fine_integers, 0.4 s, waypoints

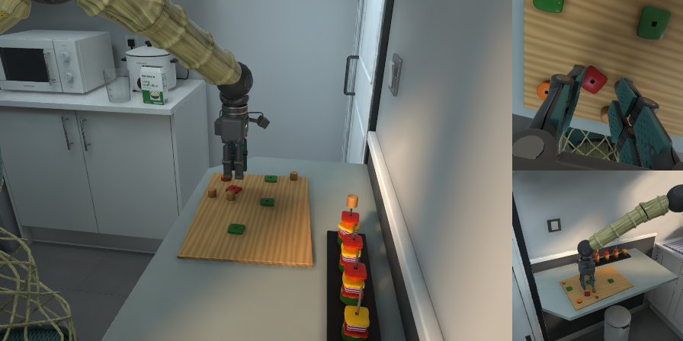R 794 -130 79, 0 0 -100, -37 -93 0, 39. Camera 637 -1072 525, 20 88 -43, 98 -22 1
79388,-12997,7880,-30845,5873,69,3854

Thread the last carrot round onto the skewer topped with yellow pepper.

77897,-5026,5725,-30835,5877,67,3854
